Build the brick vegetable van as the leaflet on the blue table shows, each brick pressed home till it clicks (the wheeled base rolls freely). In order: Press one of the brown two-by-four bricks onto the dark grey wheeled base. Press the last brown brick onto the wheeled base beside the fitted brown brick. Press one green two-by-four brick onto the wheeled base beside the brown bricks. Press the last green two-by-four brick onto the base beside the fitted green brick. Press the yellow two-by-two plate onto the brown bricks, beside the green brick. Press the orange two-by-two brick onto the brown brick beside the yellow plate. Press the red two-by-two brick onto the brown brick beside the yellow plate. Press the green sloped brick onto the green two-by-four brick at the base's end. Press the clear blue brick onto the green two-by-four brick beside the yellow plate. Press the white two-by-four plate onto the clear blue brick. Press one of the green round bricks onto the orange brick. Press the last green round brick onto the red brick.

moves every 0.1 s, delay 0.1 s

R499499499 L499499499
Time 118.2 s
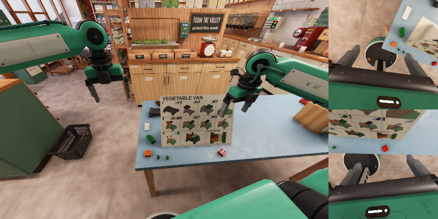C540 R578582341499600500596501528110e650549289 L448564344501600500596499529110e379521283 E483539

L502494505501502499500
L507487516502505498500
L512479528504508498500
L516474536505510497500
L518470540506511496500
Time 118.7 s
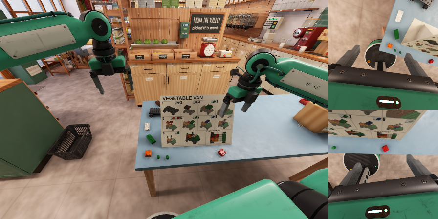C540 R578582341499600499596501528110e650549289 L452557353503600504598496520110e384521287 E483539

L518469541506512496500
L518469541506512496500e538493517
L518469541507512496500e542492517
L518468542507512496500e547494517
L518469542507511496500e555495517
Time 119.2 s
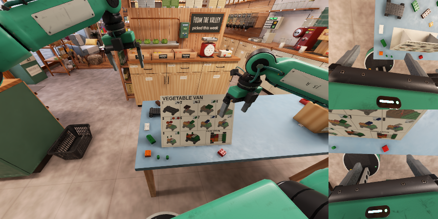C540 R577582341499600499596501528110e650549289 L462541376513598512599487498110e403517296 E483539

L516473536506510496500e556496514
L513478527505508497500e552498511
R499498498 L507486516504505499500
L502494505
L498498500501500500500
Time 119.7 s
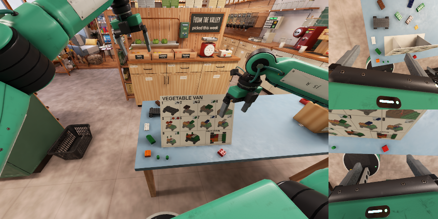C540 R577582341499600499596501528110e650549289 L468530391520597517597483482110e427515302 E483539

hold
hold
hold
hold
L499499497
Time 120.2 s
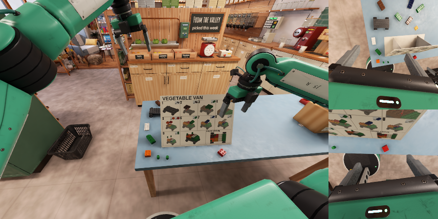C540 R577582341499600499596501528110e650549289 L468530391520597517597484482110e428515302 E483539

L498498496
L498498495
L499499496
hold
hold
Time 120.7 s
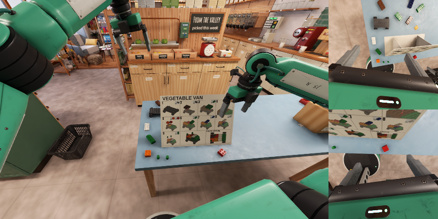C540 R577582341499600499596501528110e650549289 L468529391520597517597484482110e427515302 E483539

E506502
E527508
E559518
E589528
E606533
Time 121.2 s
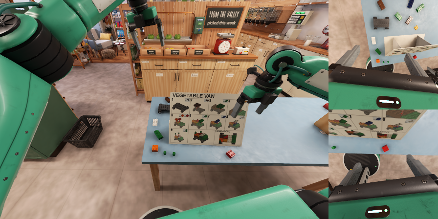C542 R593581329499600500599501514110e657548267 L492529394522597514594484469110e438514312 E492542

E602532
E579524
hold
hold
hold
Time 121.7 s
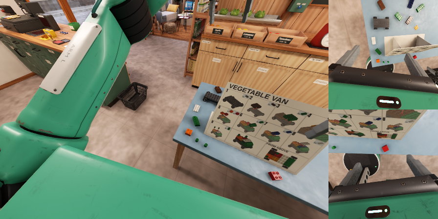C550 R627578283499600500596501471110e659545199 L562526384526597504572484432110e480511332 E517550

hold
hold
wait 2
B500501499
B501504495
B503509489
